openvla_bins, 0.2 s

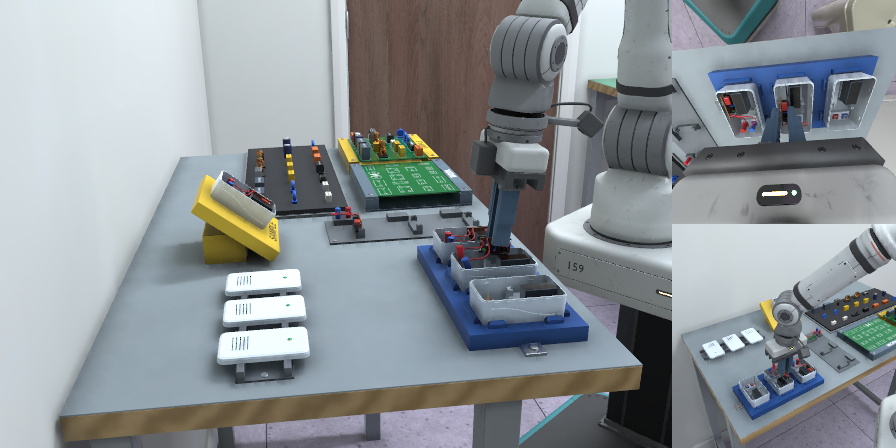R 203 12 837, -7 94 33, 10 34 -94, 10. Camera 1200, -3 -94 -34

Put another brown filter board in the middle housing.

131 129 129 128 128 128 16
